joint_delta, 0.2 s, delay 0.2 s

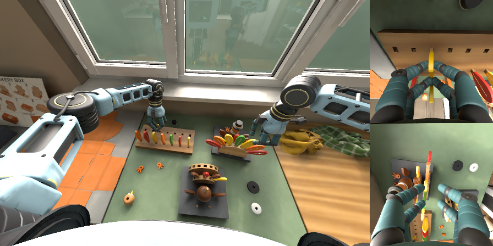R joints 109 67 -109 120 96 -86 -128, 412 -259 219, 0 0 -100, -100 0 0, 24, tips 19 -20 131, 19 20 131, -19 20 131, -19 -20 131. L joints 83 24 -104 57 -77 90 -62, 517 194 90, -34 2 -94, -5 -100 0, 3, tips 19 9 130, 19 -10 130, -19 -4 130, -19 6 130. Torso joints 689. Base. Camera 130 6 633, 62 6 -78, 9 -100 0

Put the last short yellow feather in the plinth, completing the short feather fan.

R500500500500500500500501t500500500i500501500m500500500r500500500 L581515542500568629574497t500487494i500521489m500519489r500480489 B500500500
